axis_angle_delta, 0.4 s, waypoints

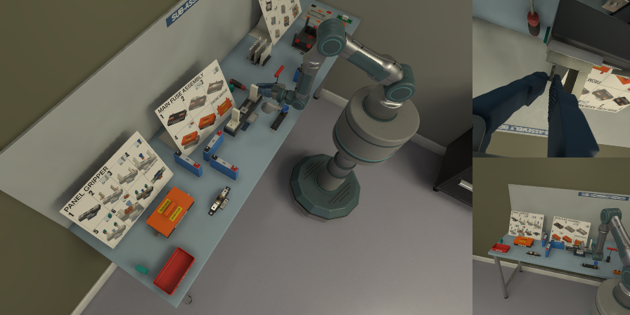R 547 347 135, 91 35 -23, -35 94 0, 8. Base. Camera -131 1174 1334, 32 -35 -88, -66 -75 6

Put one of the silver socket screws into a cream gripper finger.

position: 0.1 0.1 -0.2; gripper: 0.0
base: 0.0 0.0 0.0
